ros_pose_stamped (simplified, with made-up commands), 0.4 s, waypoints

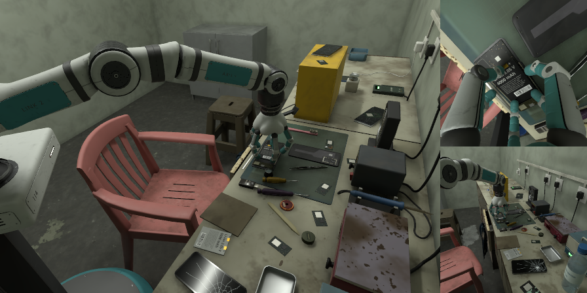R 807 64 28, 4 5 -100, -69 -72 -6, 71, tips 0 -41 150, 42 -13 147, 25 38 150, -25 37 150, -42 -13 147. Camera 467 -590 560, 21 79 -57, 95 -30 -6
pose: {position: {x: 0.8070, y: 0.0640, z: 0.0280}, orientation: {x: -0.928, y: 0.370, z: -0.008, w: 0.028}}
gripper: {position: 0.0711}
thumb: {thumb_x: 0.0000, thumb_y: -0.0406, thumb_z: 0.1503}
index: {index_x: 0.0419, index_y: -0.0134, index_z: 0.1467}
middle: {middle_x: 0.0249, middle_y: 0.0379, middle_z: 0.1498}
ring: {ring_x: -0.0245, ring_y: 0.0374, ring_z: 0.1500}
little: {little_x: -0.0419, little_y: -0.0134, little_z: 0.1467}

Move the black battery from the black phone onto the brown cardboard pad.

pose: {position: {x: 0.8064, y: 0.0623, z: 0.0280}, orientation: {x: -0.928, y: 0.371, z: -0.007, w: 0.028}}
gripper: {position: 0.0851}
thumb: {thumb_x: 0.0000, thumb_y: -0.0520, thumb_z: 0.1467}
index: {index_x: 0.0525, index_y: -0.0166, index_z: 0.1467}
middle: {middle_x: 0.0294, middle_y: 0.0421, middle_z: 0.1478}
ring: {ring_x: -0.0290, ring_y: 0.0409, ring_z: 0.1479}
little: {little_x: -0.0524, little_y: -0.0166, little_z: 0.1467}
